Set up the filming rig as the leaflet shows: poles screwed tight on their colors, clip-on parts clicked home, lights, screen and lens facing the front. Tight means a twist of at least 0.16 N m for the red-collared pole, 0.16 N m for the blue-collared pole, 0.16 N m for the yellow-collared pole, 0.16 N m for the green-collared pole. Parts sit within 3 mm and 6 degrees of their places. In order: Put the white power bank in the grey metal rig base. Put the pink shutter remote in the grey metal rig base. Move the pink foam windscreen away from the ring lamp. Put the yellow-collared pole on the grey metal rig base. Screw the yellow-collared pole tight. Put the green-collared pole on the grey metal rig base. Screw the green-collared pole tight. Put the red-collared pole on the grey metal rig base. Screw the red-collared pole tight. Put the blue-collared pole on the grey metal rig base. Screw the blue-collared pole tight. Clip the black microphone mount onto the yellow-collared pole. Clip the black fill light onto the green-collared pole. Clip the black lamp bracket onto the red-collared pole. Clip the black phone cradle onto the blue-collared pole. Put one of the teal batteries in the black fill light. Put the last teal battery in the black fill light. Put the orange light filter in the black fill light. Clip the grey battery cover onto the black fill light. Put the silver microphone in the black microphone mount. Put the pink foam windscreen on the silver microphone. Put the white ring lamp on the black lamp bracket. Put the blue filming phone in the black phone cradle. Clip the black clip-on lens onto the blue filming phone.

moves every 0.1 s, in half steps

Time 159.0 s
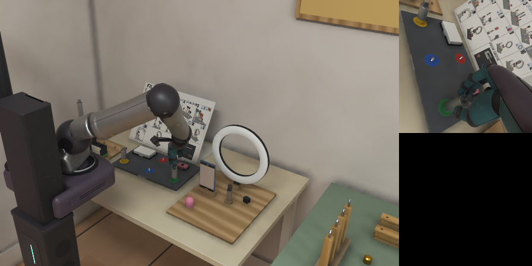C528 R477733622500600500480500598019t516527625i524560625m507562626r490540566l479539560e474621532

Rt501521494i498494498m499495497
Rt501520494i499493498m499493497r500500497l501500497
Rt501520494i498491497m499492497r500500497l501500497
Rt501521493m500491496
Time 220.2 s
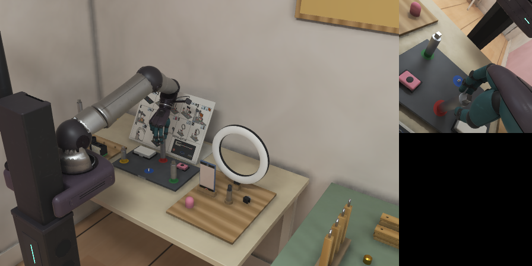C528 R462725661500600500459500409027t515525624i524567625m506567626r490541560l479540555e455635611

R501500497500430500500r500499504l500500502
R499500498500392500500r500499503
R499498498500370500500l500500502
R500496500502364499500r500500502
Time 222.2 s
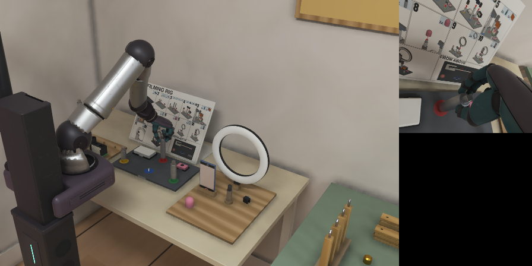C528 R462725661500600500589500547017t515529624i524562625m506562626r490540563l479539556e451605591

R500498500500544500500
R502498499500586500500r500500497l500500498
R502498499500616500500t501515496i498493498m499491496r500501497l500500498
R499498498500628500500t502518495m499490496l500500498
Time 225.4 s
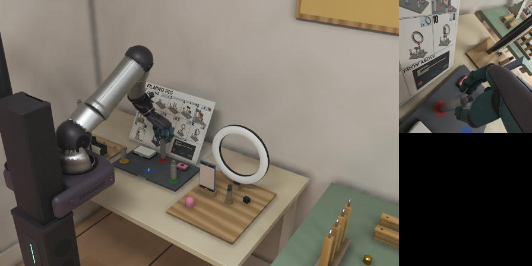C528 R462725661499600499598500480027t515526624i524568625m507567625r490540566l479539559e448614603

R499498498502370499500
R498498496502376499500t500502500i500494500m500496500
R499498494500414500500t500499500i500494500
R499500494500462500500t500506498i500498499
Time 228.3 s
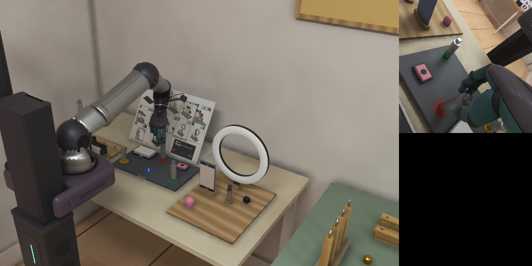C528 R462725661500600500501500400024t515526624i524565625m506567625r490542557l478541552e452632612

R500498500500374500500
R500498500500370500500i500501500r500499502l500499501
R500498500500370500500i500502500l501499502
R501496497499370498500m500501500r500497503l501498503
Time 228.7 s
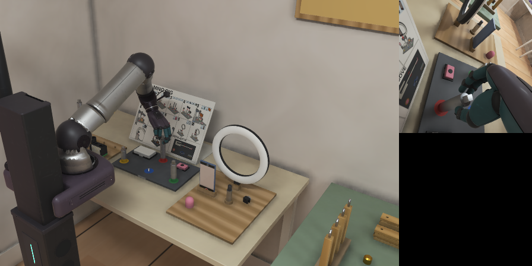C528 R462726661499600500571500429025t515526624i524567625m506567625r490541559l478540553e448622610

R501496497502370499500t500499500m501501500r500499505l501498503
R499496498502370499500l501498503
R499498498500370500500t500505500i499496500m501496500r500501506l500500505
R498498496500370500500t500505500
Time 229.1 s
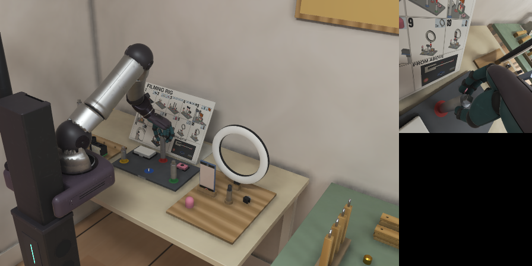C528 R462725662500600500600500500023t515527624i524565625m507565625r491540565l479538559e448611600

R498498496500376500500t499500500i500496500m500496500l500501502
R499498494500412500500t499499500i500496500
Ri500496500m500501500
R498500496503486501500t500502500i500501500m499500500
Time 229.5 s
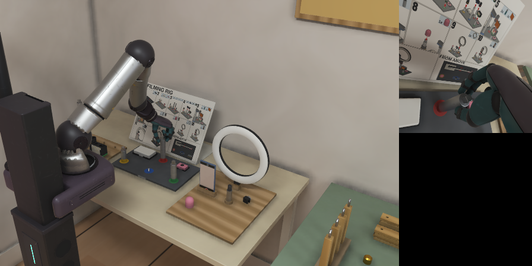C528 R462725661500600499589500546022t515527625i524562626m507564625r491540566l479539560e450605591

R499500498t501509498i499497499m499497499r499500499l500500499
Rt501513497i499495498m500494498r500500497l500500497
Rt501510497m500495498r500500497l501500497
Rt501511497i499494498m500495498r500500497
Rt501513496i499494498m500494498r500500497l501501497
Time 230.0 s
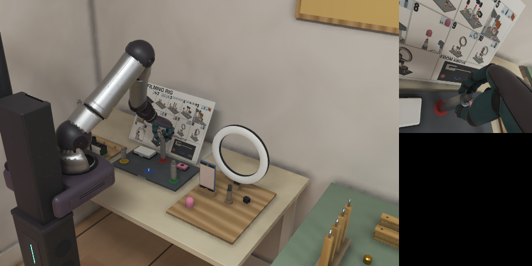C528 R462725661500600500589500547018t515529624i524562625m506563625r490540563l479539557e451605591

Rr500500497
R501498497500508500500t501514496i499493498m500493498r500500497l500500498
R502498499500542500500r500500497l500500498
R502498499500582500500t501515496l500500498
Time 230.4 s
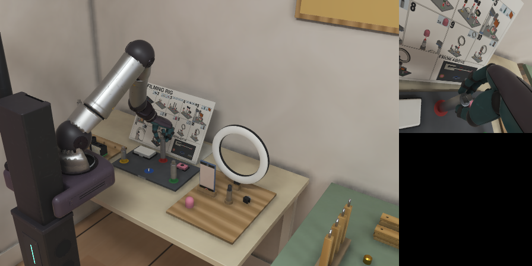C528 R462725661500600500592500540018t515529624i524562625m506562625r490540560l479540554e450606592

R502498499500612500500r500501497l500501498
R501498497500626500500t502518495i499493498m499492497
R500498496500628500500t503520494i499492498l500501499
R500498496498628501500i499493498r499501499l500501499
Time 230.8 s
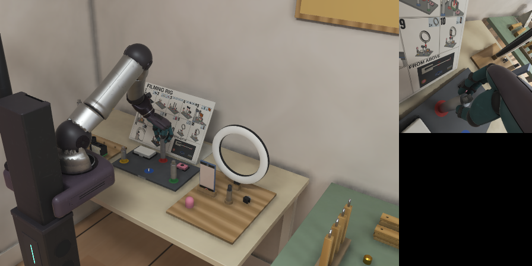C528 R462725661500600501596501472017t514529624i524561625m506562625r491541557l479541552e447613603

R500498496498628501500m500491496
R500498496498630501500r499502499
R498498496498630501500
R498498496498628501500
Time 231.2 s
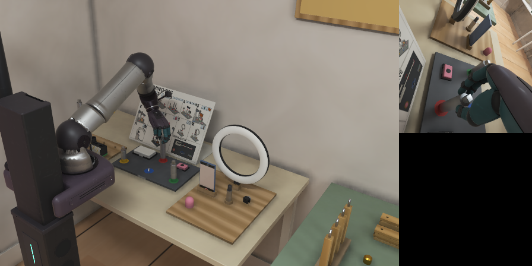C528 R462725661500600501550501413017t514529624i524561625m506562625r490543556l478541551e448624611

R498498496500628500500
R498498496500620500500
R498498496500586500500
Rt502515496i499494498m499493497
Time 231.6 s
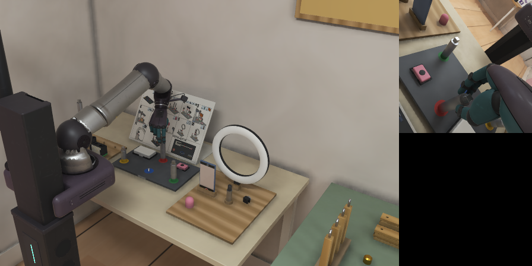C528 R462725661501600500482500402017t515530624i524561625m506562625r490543556l478541551e452633612

Rt501505499i499498499m500498499
Rt500499500i500501500m500501500
Rt500497500i500503500m500503500
Rt500497500i500504500m500504500
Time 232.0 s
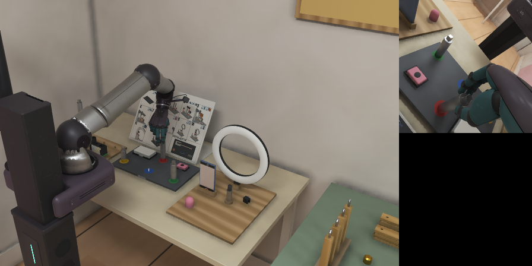C528 R462725661500600500476500403020t515528625i524562625m506563625r490543556l478541551e453633612

hold
Ri500503500
Ri500502500m500501500r500499502l501498503
R502498499500494500500r500498506l500498505
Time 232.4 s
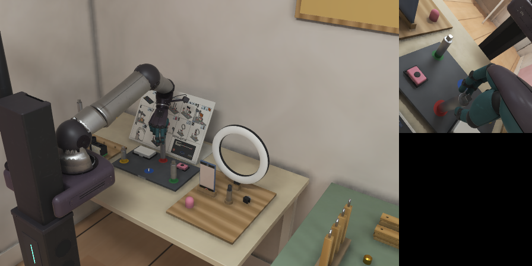C528 R462725661500600500477500403026t515525625i524567625m506567625r490543556l478541551e453633612

R502500499500458500500r500499504l500499504
R502500499500418500500r501497504l500500502
R501500497500386500500r500498503l501500502
R501498497500376500500r500499503
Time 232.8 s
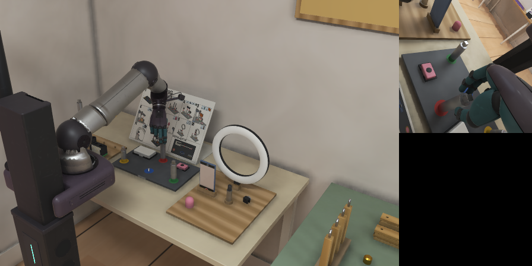C528 R462726661500600500515500401027t515525625i524567625m506567625r490539562l478540556e450630612

R500498500500372500500r500500502l500500502
R500496500500372500500t500501500r500500502l500500502
R500498500499372498500r500501502
R499498498499374498500l500500502
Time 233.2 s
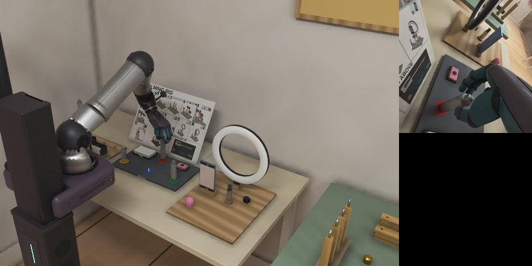C528 R463726662500600500579500439027t515526625i524567625m506567625r490539565l478539558e448619608

R499498498500374500500
R498498496500374500500
R498498496501372502500l501500500
R495498496503380501500
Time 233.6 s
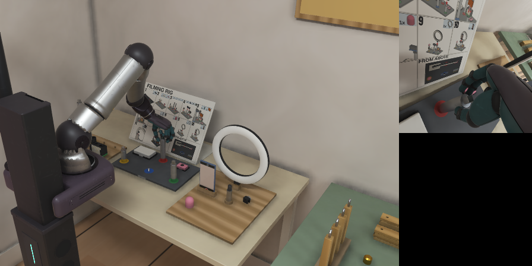C528 R462726662500600499599500511026t515526625i524567625m506567625r490540566l478539560e449609598

R497498495503416501500
R497498495502456499500
hold
hold
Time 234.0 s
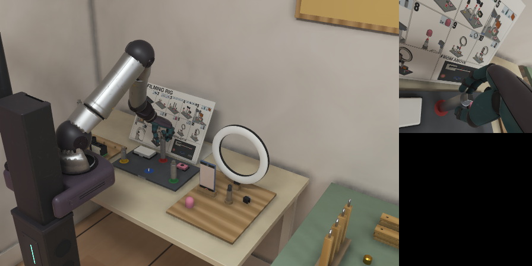C528 R462726661500600500588500547026t515526625i524567625m506567625r490540566l479539559e450605591

hold
hold
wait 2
R502500499t500506500i500496500m500496500
hold
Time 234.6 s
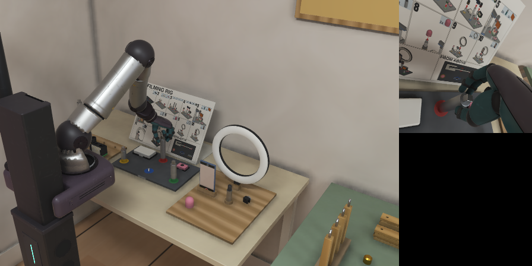C528 R462726661500600500589500546022t515528625i524565625m506565625r490540566l479539559e450605591

Rt500506500i500496500m500495500
Rt500500499i500495500m500495500
Rm500501500
Rt500505499i499500500m500499499
Rt502518496i499497499m500494498r500500499l500500499
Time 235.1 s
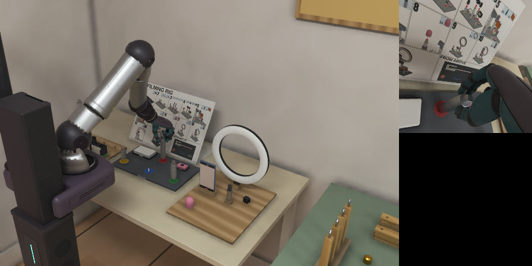C528 R462726662500600500589500546020t515528625i524562625m506564625r490540566l479539559e451606591

Rt503527492i498492497m500489496r500500497l500500497
R501498497500504500500t503528490i498489496m499488495
R502498499500526500500t503529489i498487495m499486494r500500497l501500497
R502498499500552500500t503531487i498486495m499485493r500500497
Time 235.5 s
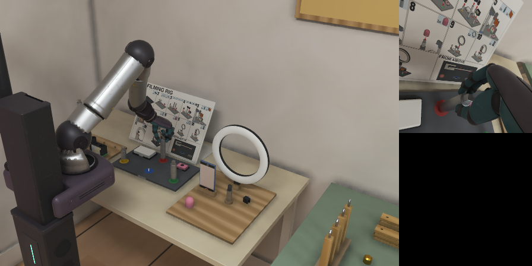C528 R462726662500600500592500539016t515530625i524561625m506563625r490540562l479540556e450606592

R502498499500572500500t503533486m500484493l501501498
R502498499500580500500r500500497l500500498
R501498497500580500500i497487495l500500498
R501498497500582500500t504532486i497488495m498485493r500501497l500500498
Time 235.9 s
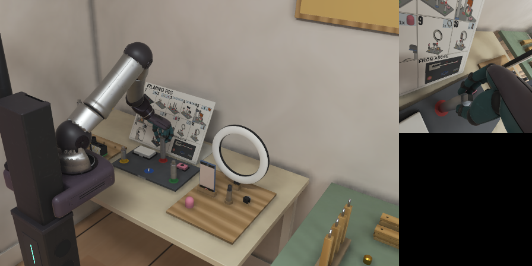C528 R462726662500600500600500495016t514531625i524560625m507563625r490540559l479540553e448610599

R503498496500582500500t505531487m498485493l500501498
R503498496500582500500t505530488i498489496
R502498495500580500500t504529488m500486493r499501498l500501499
R502498495500580500500
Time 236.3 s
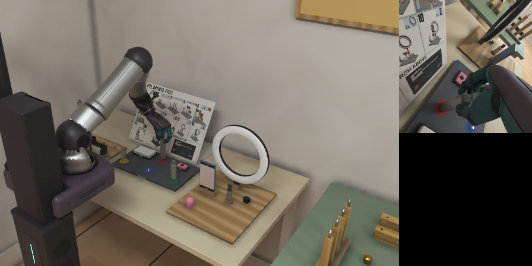C528 R462726662500600501586501449016t514531624i524561625m506563625r490541557l478541552e447616606

R502498495498580501500
R502498495498580501500t505526490i498490496m500487494r500502499l500501499
R500498496498582501500t507529488i497489496m499485493
R499498494500582500500
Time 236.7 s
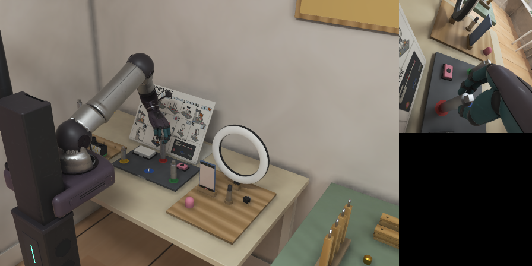C528 R463726662500600500553500415016t510531624i524560624m506564625r490543556l478542551e448623611

R499498494500582500500t510530488m499484493
R498496492500582500500t512530488
R496496493498582501500
R496496493499578503500t515530488m499483492
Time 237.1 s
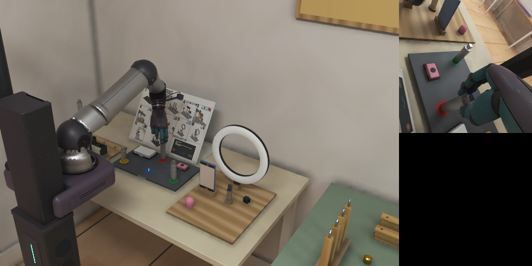C528 R463726661501600500508500400014t505532623i524558624m506564625r490543556l478542551e450630613

R495496494499554503500t517530488
R495496496501530502500t519529489m499484493
Rt520528489m500485493
hold
